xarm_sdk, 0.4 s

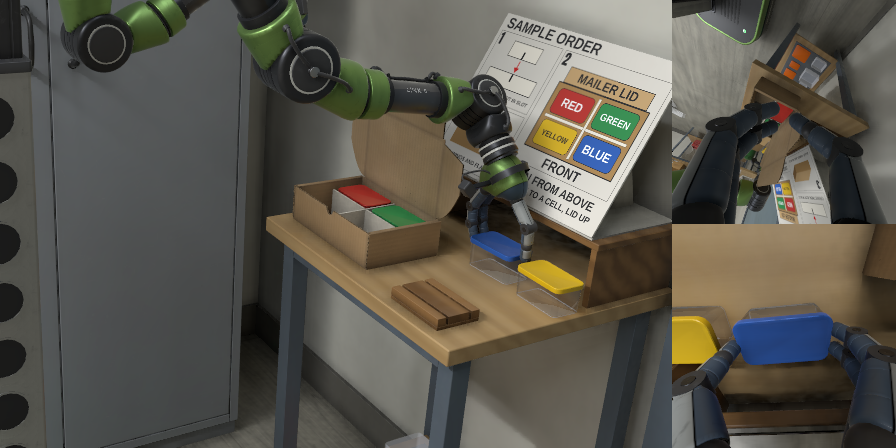R 655 -317 56, 12 0 -99, -4 100 -1, 97, tips 0 -57 146, 12 57 146, -12 57 146. L 520 164 237, -3 -42 -91, 92 35 -19, 10, tips 0 14 145, 12 -13 146, -12 -13 146. Base. Camera -434 -1483 706, 50 78 -38, 85 -52 7
right.set_servo_cartesian([655.2, -317.0, 56.2, -179.7, 7.1, -177.4])
right.set_gripper_position(652)
right.move_thumb(0.0, -57.2, 145.6)
right.move_index(11.5, 56.6, 146.5)
right.move_middle(-11.5, 56.6, 146.5)
left.set_servo_cartesian([520.2, 164.1, 237.2, -168.0, 22.0, 115.4])
left.set_gripper_position(70)
left.move_thumb(0.0, 14.3, 145.4)
left.move_index(11.5, -13.3, 146.5)
left.move_middle(-11.5, -13.2, 146.4)
base.move(0.0, 0.0, 0.0)

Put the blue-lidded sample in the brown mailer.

right.set_servo_cartesian([648.0, -317.4, 92.0, -179.7, 7.0, -178.0])
right.set_gripper_position(553)
right.move_thumb(0.0, -46.5, 146.5)
right.move_index(11.5, 46.1, 147.5)
right.move_middle(-11.5, 46.2, 147.5)
left.set_servo_cartesian([520.2, 164.0, 237.2, -168.1, 22.0, 115.4])
left.move_thumb(0.0, 14.1, 145.3)
left.move_index(11.5, -13.4, 146.4)
left.move_middle(-11.5, -13.1, 146.6)
base.move(0.0, 0.1, 0.0)
